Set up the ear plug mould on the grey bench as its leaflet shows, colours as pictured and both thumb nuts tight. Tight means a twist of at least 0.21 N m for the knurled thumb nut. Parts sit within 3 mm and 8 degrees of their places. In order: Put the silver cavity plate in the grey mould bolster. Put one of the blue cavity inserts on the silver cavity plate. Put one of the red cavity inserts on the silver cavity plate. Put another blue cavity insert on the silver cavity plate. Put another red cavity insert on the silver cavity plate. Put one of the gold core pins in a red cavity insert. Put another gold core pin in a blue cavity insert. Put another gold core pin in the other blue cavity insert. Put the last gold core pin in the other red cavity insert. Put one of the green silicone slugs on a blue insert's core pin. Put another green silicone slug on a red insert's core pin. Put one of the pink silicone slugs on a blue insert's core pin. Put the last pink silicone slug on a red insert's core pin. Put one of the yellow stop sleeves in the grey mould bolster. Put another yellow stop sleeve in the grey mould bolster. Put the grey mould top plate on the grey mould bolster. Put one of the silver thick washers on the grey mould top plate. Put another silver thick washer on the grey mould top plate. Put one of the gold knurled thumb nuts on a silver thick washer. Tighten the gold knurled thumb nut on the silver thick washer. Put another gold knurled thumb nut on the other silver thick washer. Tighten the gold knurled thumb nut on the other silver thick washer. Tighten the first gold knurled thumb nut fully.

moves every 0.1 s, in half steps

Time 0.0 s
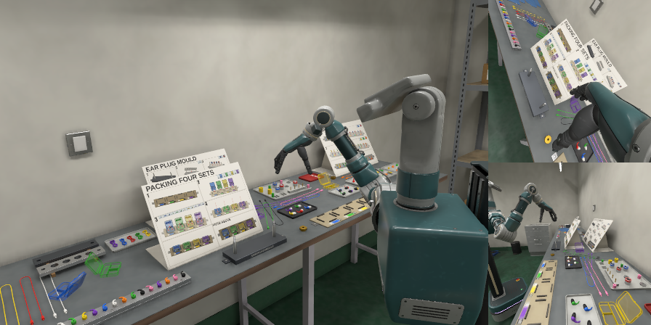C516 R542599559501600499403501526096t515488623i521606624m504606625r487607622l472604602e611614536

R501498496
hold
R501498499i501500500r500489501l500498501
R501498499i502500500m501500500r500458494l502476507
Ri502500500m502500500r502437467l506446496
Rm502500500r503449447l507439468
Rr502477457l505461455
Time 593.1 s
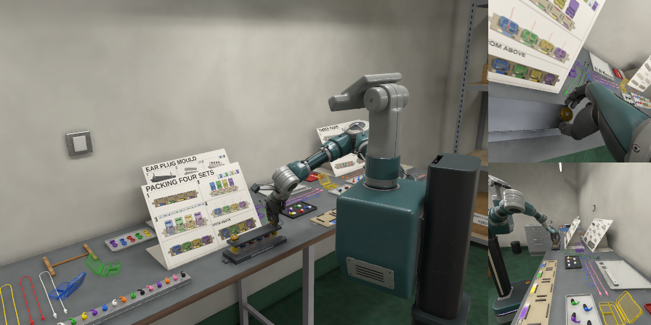C516 R523647557500600500479500598037t515520625i524573626m506573625r490540566l479539560e601570562

hold
hold
hold
Rt500503500i500496500m500497500
Rt500506500i500494500m500495500
Ri500494500m500495500
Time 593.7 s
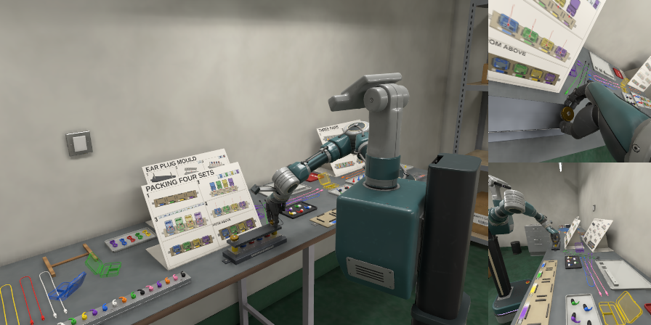C516 R522648557500600500479500598029t515524625i524568626m506569625r490540566l479539560e601571562

Rt500506500i500493500m500495500
Rt500502500i500493500m500495500
R501500498t500500499i500493500m500495500
Rt500502499i500497499m501500500
Rt501513497i499495498m500497498r500500499l500500499
Rt502522495i498491497m500493497r500500497l501500497
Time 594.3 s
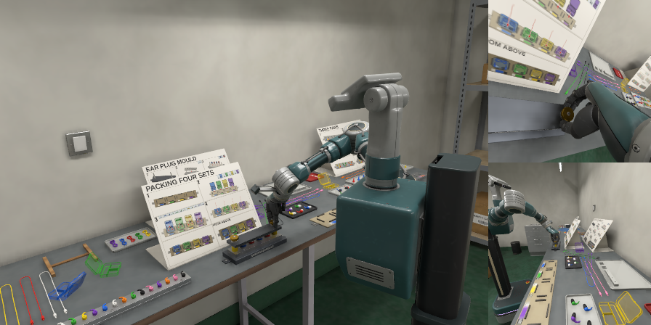C516 R522648557500600500479500598023t515525624i524563626m506565625r490540566l479539559e601571562

Rt503527491i498487495m499489495
R501498498500502500500r500500497l501501497
R501498498500516500500i498486495r500500497l501500497
R501498498500534500500t501525492m500489496
R501498498500544500500r500500497l500500498
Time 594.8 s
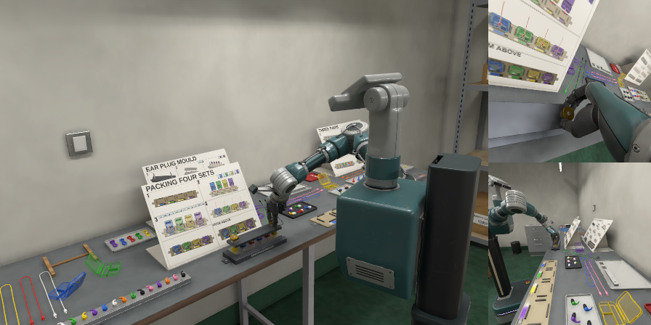C516 R522648557500600500490500599020t514528624i525562625m506564625r490540561l480539555e597571562

R503498499500542500500
R503498497502526501500t506525492i497489496m499488495r500501497l500501498
Re490496498
R504498495500502500500t510526492m499487495l500501498
Rr499501499
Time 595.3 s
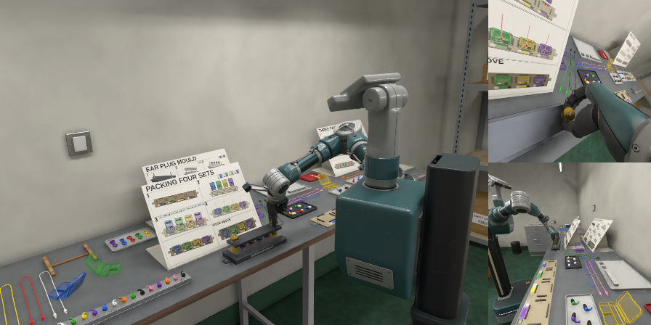C516 R522648557500600501509499600019t510528624i524560625m507565625r491541557l479540552e592570561

hold
R505498498500510500500t511525491i497489496m499486494r499501499l500501499
R505498498500524500500
R505498498500528500500
Rt511525491m498486494r500502499
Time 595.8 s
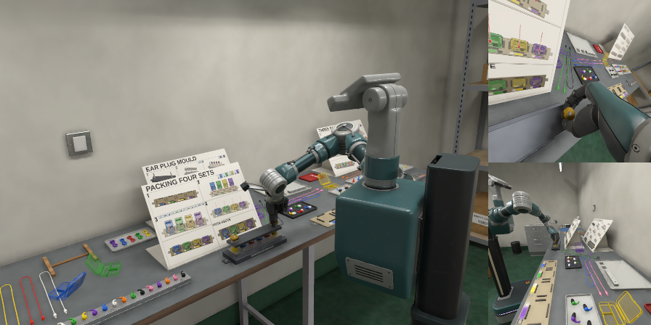C516 R522648557499600500520500598019t512528624i524560625m508566625r490542556l478542551e590571561

hold
hold
R506498496499518497500
R506498496499532497500t512525491
R506498496500526500500
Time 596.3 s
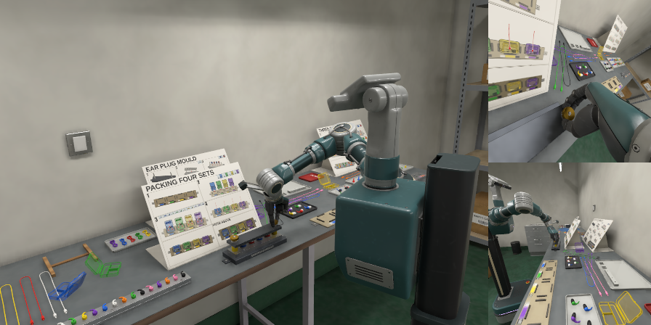C516 R522648557500600500532500595019t512529624i525561625m506566625r490543556l478542551e587571561

R506498496500512500500
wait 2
Rt510519495i497491497m500489496
Rt504506499i499497499m500496499
Rt500499500i500501500m500501500
Rt500499500i500501500m500501500
